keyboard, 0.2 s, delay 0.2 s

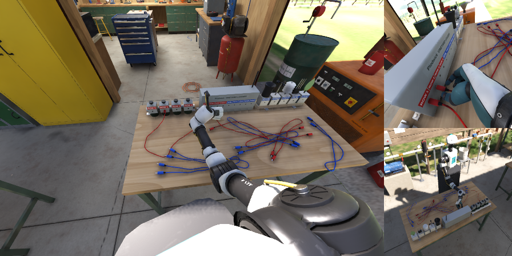R 139 572 655, -15 64 75, 99 9 12, 10, tips 14 30 125, 15 65 125, 6 44 72, -10 40 65, -22 40 58. Base. Head -22 48. Camera 635, 0 75 66, 100 0 0

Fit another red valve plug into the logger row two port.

> a1 f1 s2 x7 thumb 0 5 0 index 0 -4 0 middle 0 -1 1
